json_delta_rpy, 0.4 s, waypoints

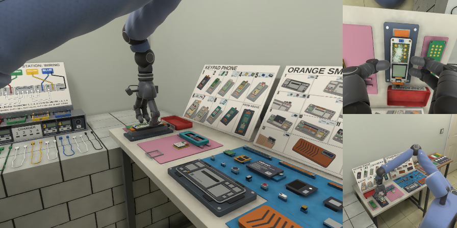R 689 39 46, 0 2 -100, 18 98 2, 45, tips 0 -35 158, 15 33 160, -15 33 160. Base. Camera 209 -685 303, 62 74 -25, 76 -65 -3

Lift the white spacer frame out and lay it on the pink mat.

{"arm": {"position": {"x": 1.0, "y": 0.0, "z": -2.1}, "thumb": {"thumb_x": 0.0, "thumb_y": 0.1, "thumb_z": 0.0}, "index": {"index_x": 0.0, "index_y": 0.1, "index_z": -0.1}, "middle": {"middle_x": 0.0, "middle_y": 0.1, "middle_z": -0.1}}}
